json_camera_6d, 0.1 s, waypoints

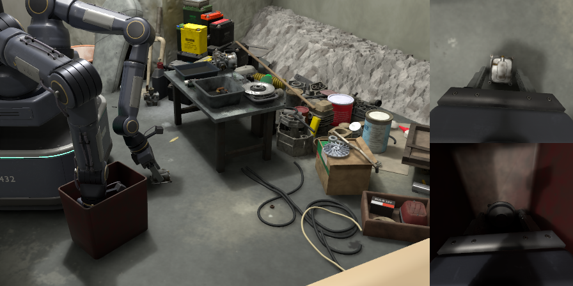R -353 283 1363, -7 91 41, 72 33 -61, 77. L -204 106 1654, 42 73 53, 26 47 -85, 66. Camera 922, -1 -88 -48
{"right": {"position": [-0.353, 0.283, 1.363], "rotation": [0.687, -0.252, 0.681, 0.723, 0.332, -0.607], "gripper": 0.077}, "left": {"position": [-0.204, 0.106, 1.654], "rotation": [0.871, -0.492, -0.006, 0.258, 0.468, -0.845], "gripper": 0.066}}

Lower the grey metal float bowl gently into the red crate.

{"right": {"position": [-0.353, 0.271, 1.356], "rotation": [0.680, -0.261, 0.685, 0.730, 0.320, -0.604], "gripper": 0.076}, "left": {"position": [-0.206, 0.095, 1.647], "rotation": [0.870, -0.492, -0.006, 0.259, 0.468, -0.845], "gripper": 0.066}}
